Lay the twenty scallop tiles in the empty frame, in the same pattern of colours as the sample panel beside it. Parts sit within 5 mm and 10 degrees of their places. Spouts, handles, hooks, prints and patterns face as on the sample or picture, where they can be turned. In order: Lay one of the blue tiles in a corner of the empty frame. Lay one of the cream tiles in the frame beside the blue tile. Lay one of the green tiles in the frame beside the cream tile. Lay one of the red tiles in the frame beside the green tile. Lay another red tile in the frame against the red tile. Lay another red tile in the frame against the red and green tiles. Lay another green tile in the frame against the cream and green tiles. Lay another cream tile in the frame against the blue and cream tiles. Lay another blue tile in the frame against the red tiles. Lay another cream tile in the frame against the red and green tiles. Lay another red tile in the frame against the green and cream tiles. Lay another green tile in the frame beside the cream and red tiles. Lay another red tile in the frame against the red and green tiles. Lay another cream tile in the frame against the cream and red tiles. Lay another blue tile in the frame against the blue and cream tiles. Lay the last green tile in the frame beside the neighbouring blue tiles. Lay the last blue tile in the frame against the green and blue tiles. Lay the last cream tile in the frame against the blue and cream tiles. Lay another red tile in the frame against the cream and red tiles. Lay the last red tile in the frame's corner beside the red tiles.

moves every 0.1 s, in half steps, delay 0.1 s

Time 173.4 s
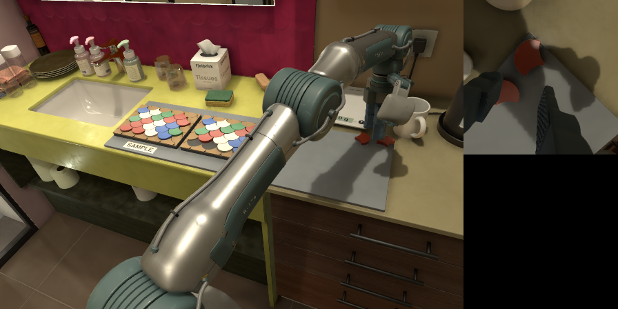C542 R583661429501598482510482402045e519586369

R538518497500464496500
R516512499500482498500
R502502498500494498500
hold
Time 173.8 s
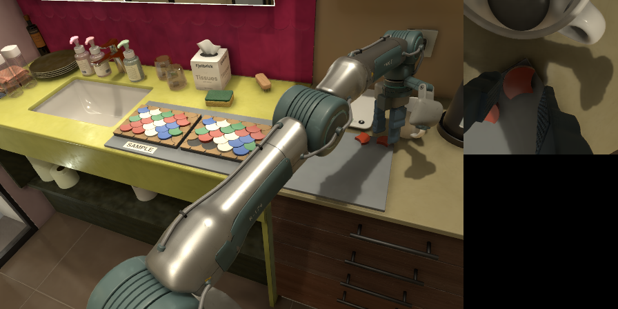C542 R591664429505598483532482407045e523595369

hold
hold
hold
R492498498
R490496498
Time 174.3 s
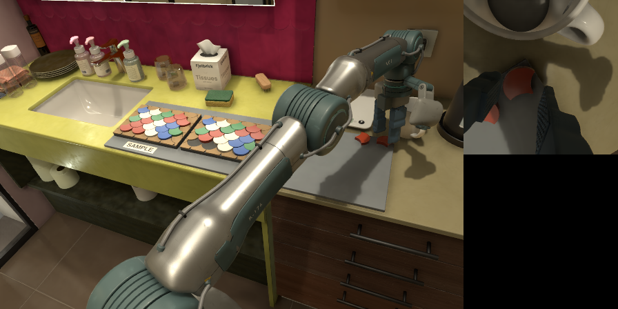C542 R591664429506598483531482407045e523594369

R490496498
hold
hold
hold
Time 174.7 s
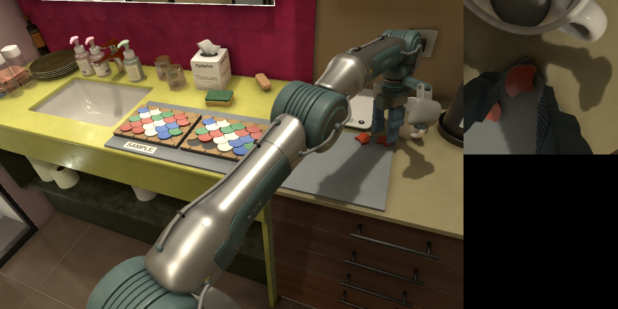C542 R590664429506598483531482407045e522593369

R498510500
R500520502
R498526501
R496518501
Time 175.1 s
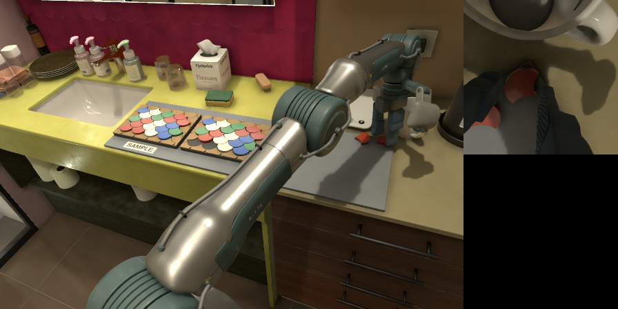C542 R591667429506598483531482407045e523595370

R494508499
R497502497
hold
R497498495500500500487
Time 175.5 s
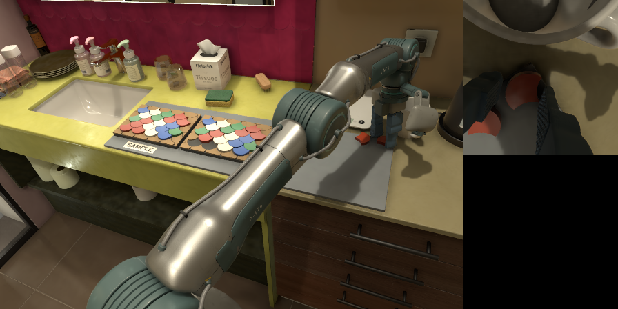C542 R591669430506598483531482407045e523597370

hold
hold
hold
hold
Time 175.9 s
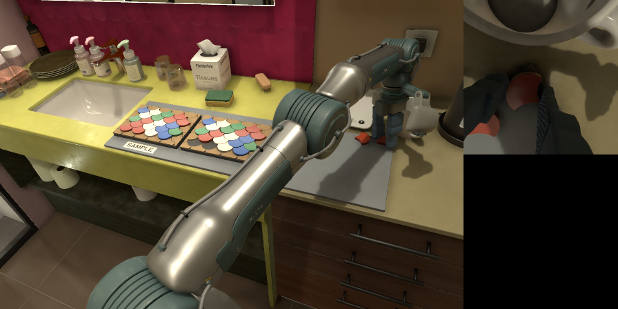C542 R591669429506598483531482407039e523597370

hold
R495496497500500500493
hold
hold
R495480497
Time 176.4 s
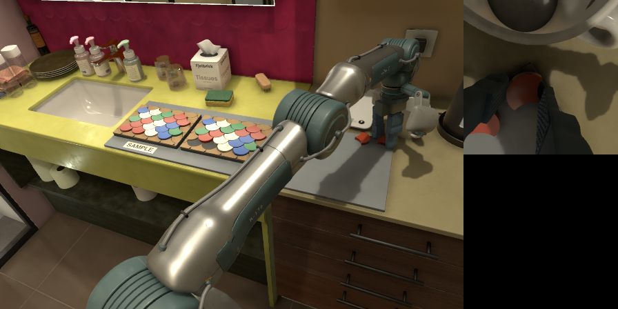C542 R591669429506598483531482407038e523598370

R492462498500502500500
R477452500500514498500
R454460503500530500500
R423470508500554500500
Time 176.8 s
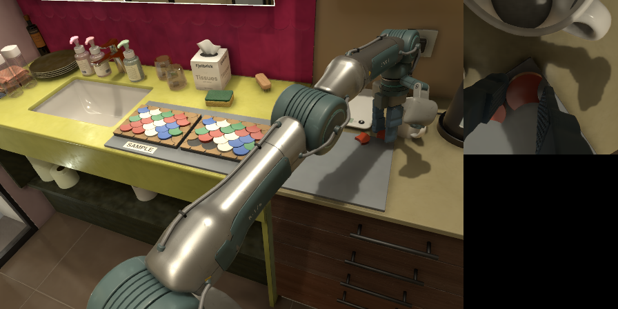C542 R588663430505598483525482405038e522595370

R397484511500576500500
R375494515500592500500
R365496517500602502500
R360496519501606504500
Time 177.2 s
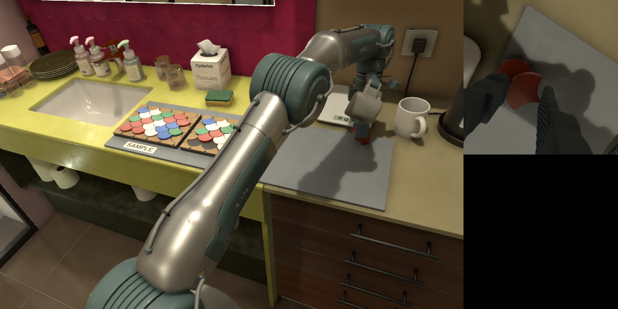C542 R567661433496598483471482406038e514579370

R358496520500606504500
R359496520500606503500
R358498521500608503500
R359496521501608503500
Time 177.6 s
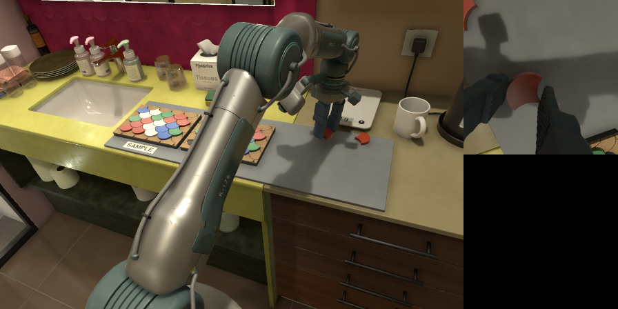C542 R539660437485598490414482451038e503564368

R358496521501608503500
R359496521502606502500
R361498521502606502500
R361496522502606501500
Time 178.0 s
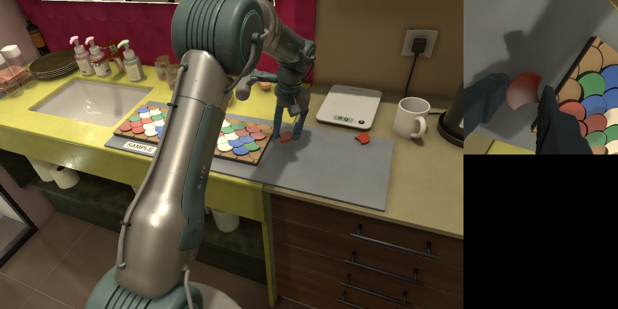C542 R510661441482598504405481524038e489550364

R361496522503606501500
R368496521503602501500
R376498518503596500500
R387498517502588501500
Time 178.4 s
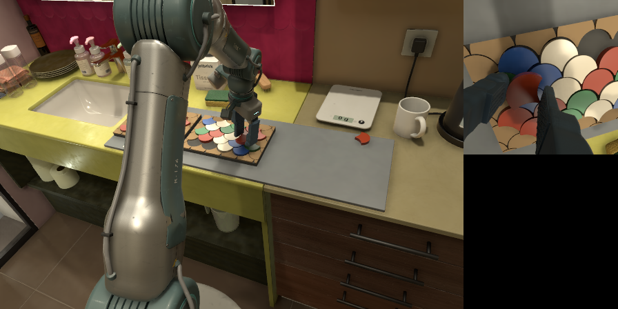C542 R483660445490598516445481582038e473541360

R397496514502580501500
R420502511502564501500
R447512507502544500500
R474514503500524502500
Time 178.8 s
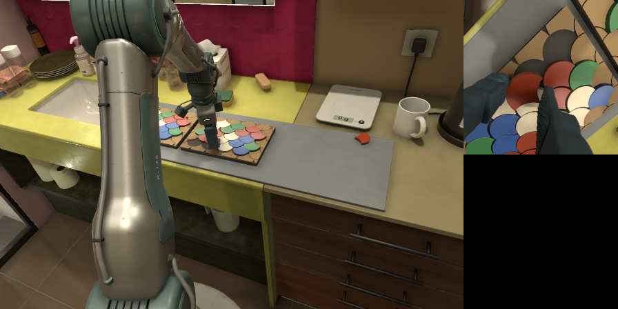C542 R464661448499598520492480598038e460539360

hold
hold
R502496496
hold
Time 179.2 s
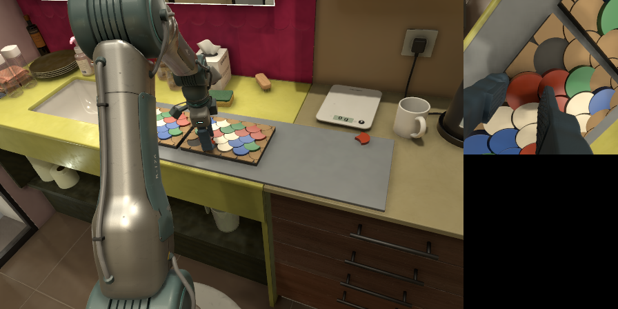C542 R461663448500598520499480598038e458540361

hold
hold
R506498498
hold
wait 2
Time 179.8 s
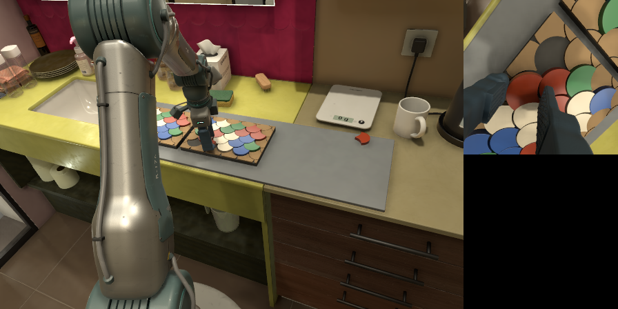C542 R462663448500598520499480598038e459540361

R502502496
R502508498
R502508500
R502502504502498500500
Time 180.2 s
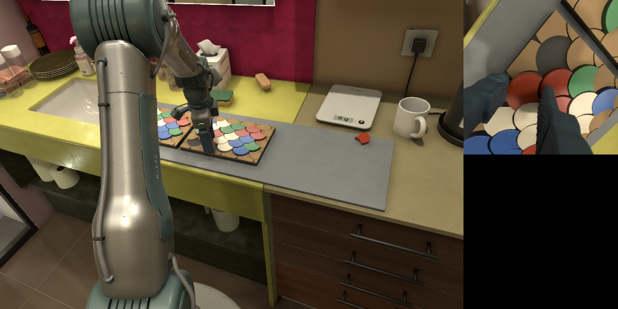C542 R462664448500598520499480598038e459540362

R502500504
R502500502
hold
R500498498500500500510
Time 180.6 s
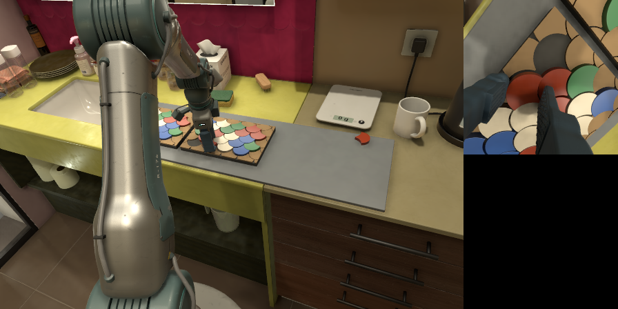C542 R462665449500598521498479598038e459541363

R500496498500500500503
hold
R502498496
hold
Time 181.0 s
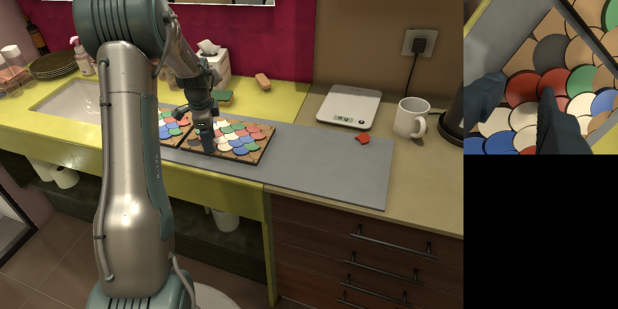C542 R462665449500598521498479598042e459541363

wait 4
R500486498
R504474498500498500504
R522472497500492500500
R546480493500484500500
